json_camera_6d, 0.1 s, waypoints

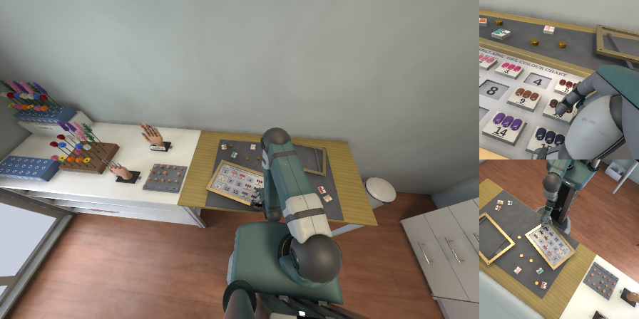R 91 219 952, -47 31 83, 41 -75 52, 32, tips 15 15 124, 15 80 125, 7 43 74. Base. Camera 967, 0 -56 -83
{"arm": {"position": [0.091, 0.219, 0.952], "rotation": [-0.781, -0.582, -0.228, 0.410, -0.753, 0.515], "gripper": 0.032, "thumb": [0.015, 0.015, 0.124], "index": [0.015, 0.080, 0.125], "middle": [0.007, 0.043, 0.074]}, "base": [0.000, 0.000, 0.000]}

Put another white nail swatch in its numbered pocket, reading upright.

{"arm": {"position": [0.056, 0.163, 0.960], "rotation": [-0.781, -0.580, -0.230, 0.407, -0.753, 0.517], "gripper": 0.036, "thumb": [0.015, 0.012, 0.124], "index": [0.016, 0.083, 0.125], "middle": [0.007, 0.043, 0.074]}, "base": [0.000, 0.000, -0.001]}
